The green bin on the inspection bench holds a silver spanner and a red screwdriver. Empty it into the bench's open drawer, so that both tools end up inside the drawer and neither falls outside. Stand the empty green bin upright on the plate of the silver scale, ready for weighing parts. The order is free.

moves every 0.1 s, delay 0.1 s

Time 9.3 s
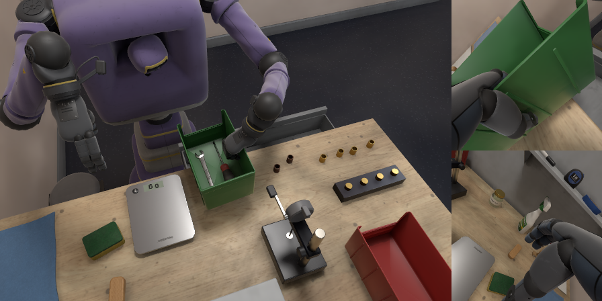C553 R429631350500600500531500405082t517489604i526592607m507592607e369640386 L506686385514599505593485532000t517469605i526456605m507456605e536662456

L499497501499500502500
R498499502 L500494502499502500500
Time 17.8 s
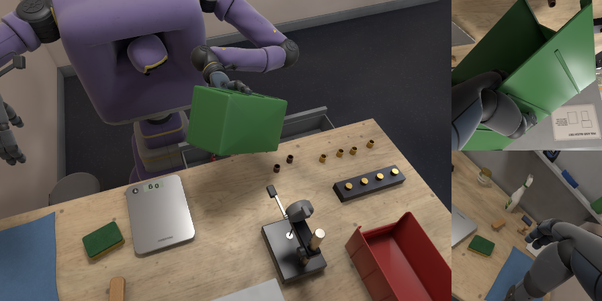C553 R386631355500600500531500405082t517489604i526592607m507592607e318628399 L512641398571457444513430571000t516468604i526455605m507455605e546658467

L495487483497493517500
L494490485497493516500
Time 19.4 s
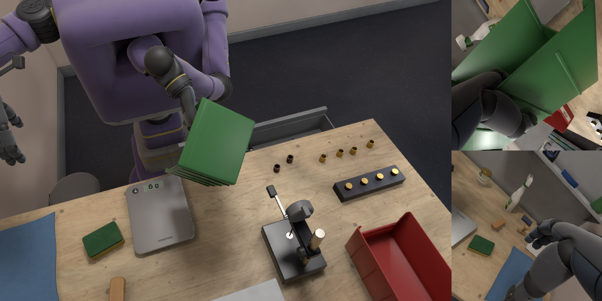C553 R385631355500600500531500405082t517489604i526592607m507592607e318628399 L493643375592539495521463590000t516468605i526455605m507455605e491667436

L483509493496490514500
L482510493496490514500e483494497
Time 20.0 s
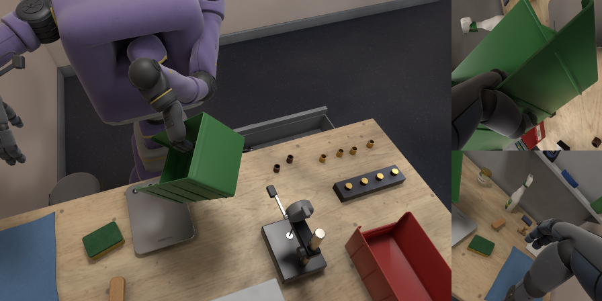C553 R385631355500600500531500405082t517489604i526592607m507592607e318629399 L479653369571570512508476597000t516469605i526456605m507456605e478664434

L479515496495490514500e496497499
L479516496495489514500e498498499
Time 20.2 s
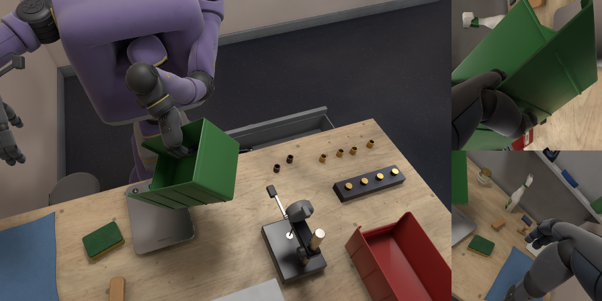C553 R385631355500600500531500405082t517489604i526592607m507592607e319629399 L475656368564576514504479598000t516469605i526456605m507456605e477663434

L480517496495489514500e499499500
L480518496494490514500t501476489i500515491e500501501
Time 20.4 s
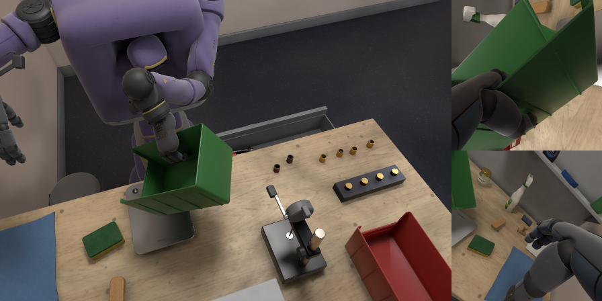C553 R385631355500600500531500405082t517489604i526592607m507592607e319629399 L469662367552584517496482598000t516469605i526456605m507456605e477663434

L480518497494490514500e501503502
L481519498494490515500e502505502
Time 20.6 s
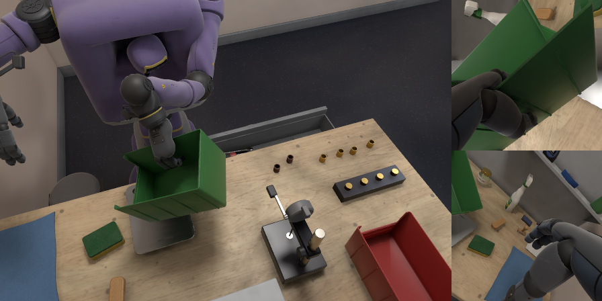C553 R385631355500600500531500405082t517489604i526592607m507592607e318628399 L465665366544588517492485598000t516469605i526456605m507456605e477663434

L482520498494490515500e503506503
L483520499494490515500e504508504
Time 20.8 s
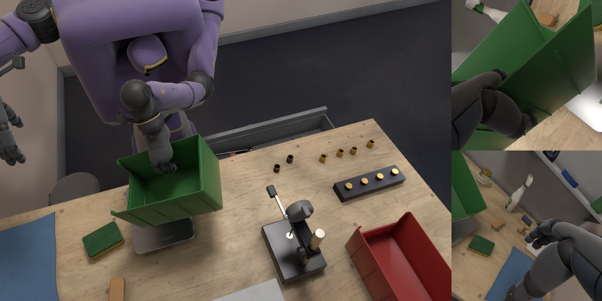C553 R385631355500600500531500405082t517489604i526592607m507592607e318628399 L460670365532593517486487598000t516469605i526456605m507456605e477664435

L484520499494491514500e506508504
L485520499494491514500e508509505
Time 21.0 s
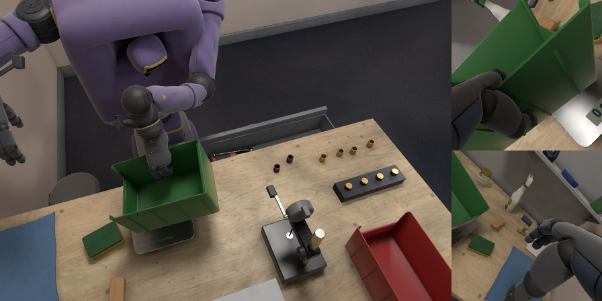C553 R385631355500600500531500405082t517489604i526592607m507592607e318628399 L456675365520597516480488597000t516469605i526456605m507456605e478666436

L487522499494491514500e509510506
L490525498495493512500e511510506
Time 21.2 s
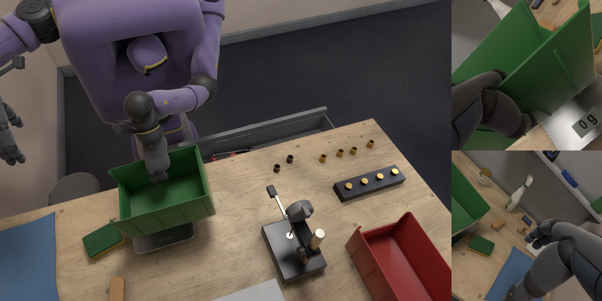C553 R385631355500600500531500405082t517489604i526592607m507592607e318628399 L452682364506599512473490596000t516469605i526456605m507456605e481670438

L493527499496496509500e513508505
L497522500498498504500e513504502
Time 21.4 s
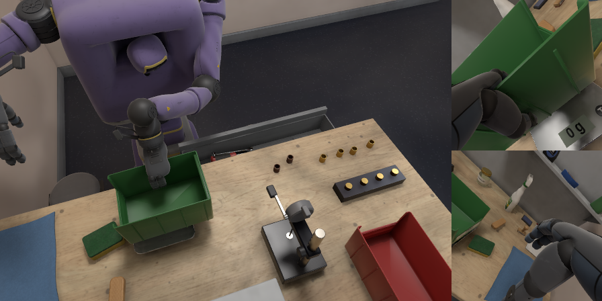C553 R385631355500600500531500405082t517489604i526592607m507592607e318628399 L450689363498599510470490595000t516469605i526456605m507456605e484672439

L500515501499499501500e511500499
L501509501e508498499
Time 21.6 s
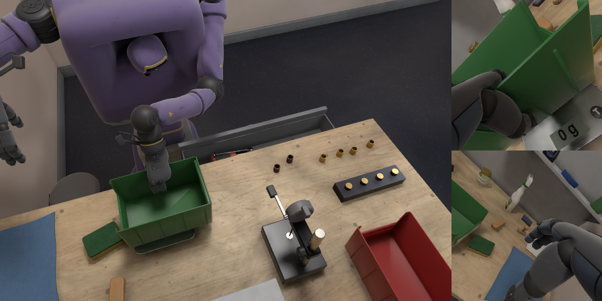C553 R385631355500600500531500405082t517489604i526592607m507592607e319629399 L449693363497599510469489595000t516469605i526456605m507456605e486672439

L501505501e506498499
Le503498499
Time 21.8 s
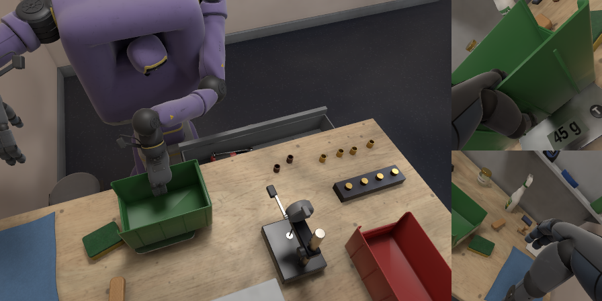C553 R385631355500600500531500405082t517489604i526592607m507592607e318628399 L449694363497599510469490595000t516469605i526456605m507456605e487672439

L501500501
hold
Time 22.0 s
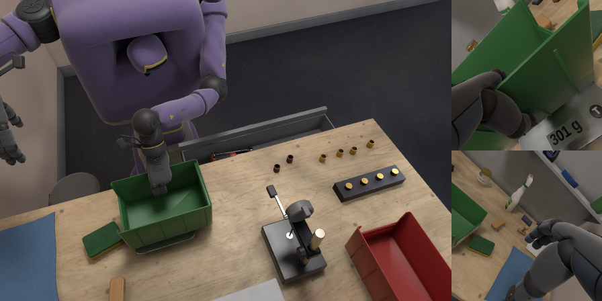C553 R385631355500600500531500405082t517489604i526592607m507592607e318628399 L449694363497600509469490595000t516469605i526456605m507456605e488671439

hold
L501501502t501482492i500512493m500506497
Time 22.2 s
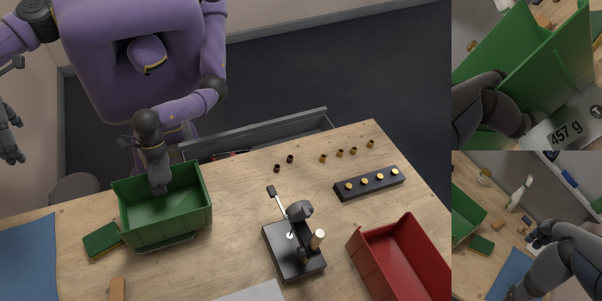C553 R385631355500600500531500405082t517489604i526592607m507592607e318628399 L449694363497600509469490595000t516469605i526456605m507456605e488671439

Lt500493498i500504498m500502499
Lt500501500i500499500m500499500
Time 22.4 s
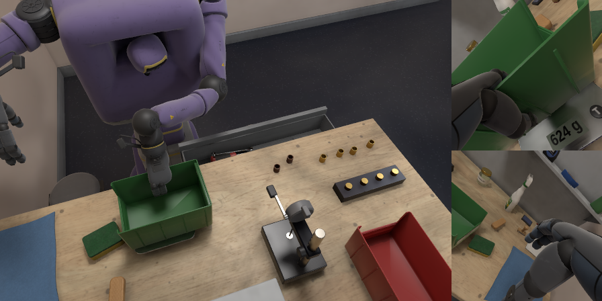C553 R385631355500600500531500405082t517489604i526592607m507592607e318628399 L449694363497600509469490595000t516469605i526456605m507456605e488672439

Lt500503500i500497500m500497500
Lt500505500i500495500m500495500
